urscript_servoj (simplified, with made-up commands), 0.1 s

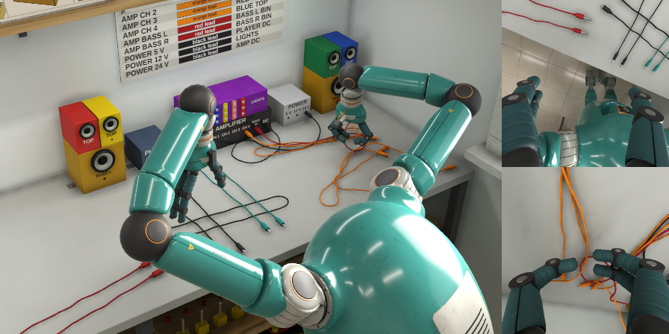R joints 95 127 -60 115 105 -90 14, 372 -513 59, 1 -17 -99, 100 5 0, 20, tips 0 -19 129, 12 18 131, -12 18 131. L joints 157 74 -73 105 -47 113 -14, 372 167 258, 0 0 -100, 0 -100 0, 126, tips 0 75 145, 12 -74 147, -12 -74 147. Torso joints 326. Base. Camera -484 1176 1231, 48 -67 -56, -81 -59 2
right: servoj([1.6589, 2.2114, -1.0413, 2.0028, 1.8315, -1.5774, 0.2426])
right: rq_move(215)
right: set_thumb([0.000, -0.019, 0.129])
right: set_index([0.012, 0.018, 0.131])
right: set_middle([-0.012, 0.018, 0.131])
left: servoj([2.7357, 1.2966, -1.2747, 1.8379, -0.8138, 1.9677, -0.2447])
left: rq_move(0)
left: set_thumb([0.000, 0.075, 0.145])
left: set_index([0.012, -0.074, 0.147])
left: set_middle([-0.012, -0.074, 0.147])
set_torso([0.326])
set_base([0.000, 0.000, 0.0000])

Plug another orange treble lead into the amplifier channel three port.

right: servoj([1.6464, 2.2144, -1.0662, 2.0492, 1.8106, -1.5182, 0.2546])
right: rq_move(216)
right: set_thumb([0.000, -0.019, 0.130])
right: set_middle([-0.012, 0.018, 0.130])
